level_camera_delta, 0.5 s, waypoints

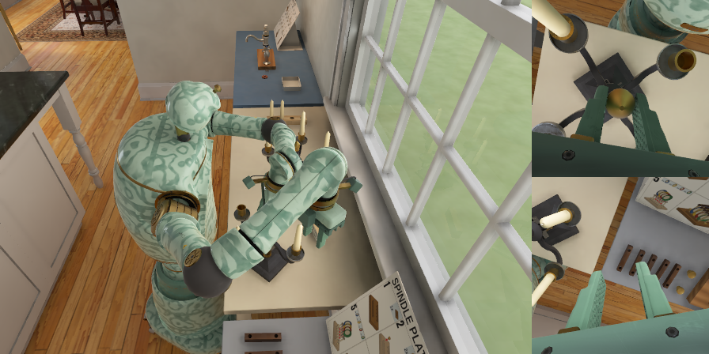R 113 631 485, 0 100 0, 62 0 -79, 34. L -11 785 690, -31 95 -2, -6 0 100, 27. Base. Camera 1023, 0 68 74, 100 0 0

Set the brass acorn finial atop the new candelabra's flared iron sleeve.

R500500500 L510505498500500500473
